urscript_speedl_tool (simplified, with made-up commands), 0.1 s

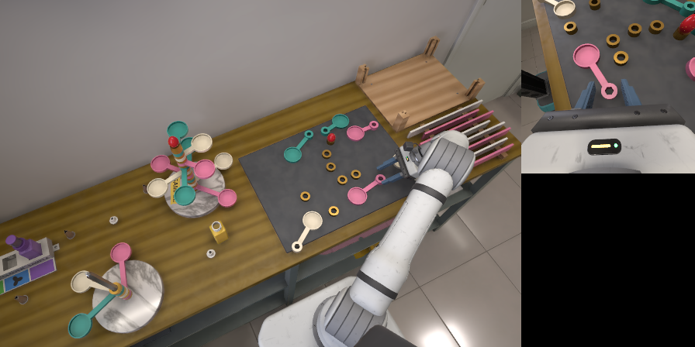R 378 1138 615, -70 71 -8, -13 -1 99, 47. Base. Camera 1193, -4 87 48, 100 5 0

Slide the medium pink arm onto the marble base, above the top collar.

speedl(in_tool([-0.050, -0.005, 0.049, 0.00, 0.00, 0.00]), a=5)
rq_move(145)
set_base([0.000, 0.000, 0.00])
